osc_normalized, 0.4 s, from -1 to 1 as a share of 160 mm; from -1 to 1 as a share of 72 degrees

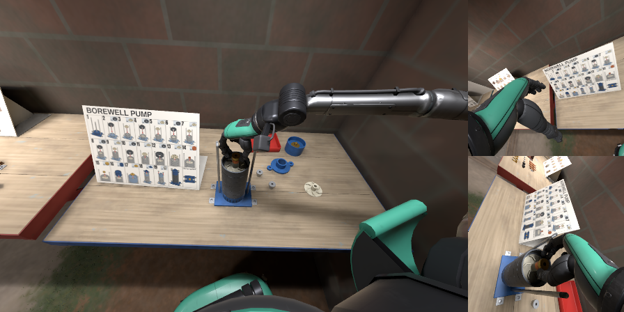R 430 -154 969, 6 -2 -100, 73 68 3, 28, tips 15 25 124, 23 68 125, 6 69 125, -10 40 65, -21 39 59. L 428 247 1208, 0 0 -100, -100 0 0, 96, tips 15 12 123, 21 -106 124, 4 -106 125, -13 -107 122, -28 -104 102. Base. Head -20 40. Camera 132 -29 1305, 64 -26 -72, -34 -94 4

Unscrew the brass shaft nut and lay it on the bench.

[0.007, -0.009, -0.003, -0.011, 0.006, -0.564, 0.42, 0.000, 0.000, 0.000, 0.000, 0.000, 0.000, 0.000, 0.000, 0.000, 0.000, 0.001, 0.007, 0.000, 0.000, 0.000, 0.000, 0.000, 0.000, 0.000, 0.000, 0.000, -1.00, 0.000, 0.000, 0.000, 0.000, 0.000, 0.000, 0.000, 0.000, 0.000, 0.000, 0.000, 0.000, 0.000, 0.000, 0.000, -0.002, 0.000, 0.000, 0.000, 0.000]
